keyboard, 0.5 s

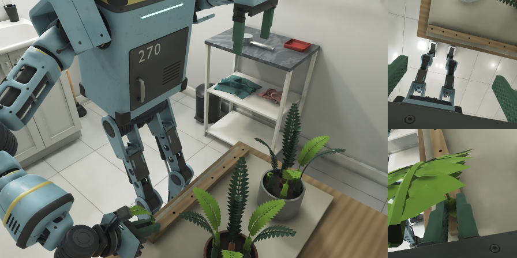R -106 667 453, 63 50 60, 70 -1 -72, 12. L 136 276 685, 0 100 0, -65 0 -76, 110. Base. Camera 730, 0 62 79, 100 0 0

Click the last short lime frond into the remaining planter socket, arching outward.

R> d30 r49 w15 e9 x5
